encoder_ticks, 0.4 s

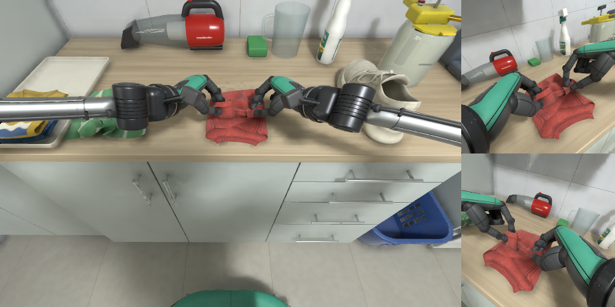R joints 75 59 -84 117 29 -31 80, 535 -65 935, 22 50 -84, 92 18 34, 1, tips 16 41 123, 23 56 124, 7 58 124, -10 43 56, -22 42 51. L joints 98 51 -110 115 17 -30 106, 539 31 936, 21 -50 -84, -93 17 -34, 0, tips 16 -41 123, 24 -56 125, 6 -54 124, -10 -43 55, -22 -42 51. Torso joints 249. Base. Head 0 46. Camera 131 0 1294, 61 0 -80, 0 -100 0
2896,2716,1089,3382,2377,1692,2962,1,16,41,123,23,56,124,7,58,124,-10,43,56,-22,42,51,3160,2630,797,3361,2245,1709,3253,0,16,-41,123,24,-56,125,6,-54,124,-10,-43,55,-22,-42,51,249,0,0,2048,2049,2570

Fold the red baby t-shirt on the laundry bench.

2844,2735,1108,3409,2296,1708,3000,0,16,44,122,23,54,124,6,56,123,-11,42,56,-22,42,51,3107,2642,823,3368,2168,1709,3277,0,16,-47,121,23,-51,124,6,-53,123,-11,-43,56,-22,-42,51,249,0,0,2048,2049,2570
